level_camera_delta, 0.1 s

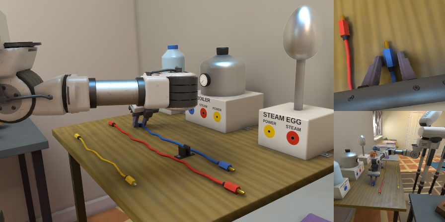R -127 329 1171, -30 82 49, 86 1 52, 33. Base. Camera 345, -1 24 97, 100 5 0

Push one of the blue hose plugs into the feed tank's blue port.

R500500500500500500467 B500500500
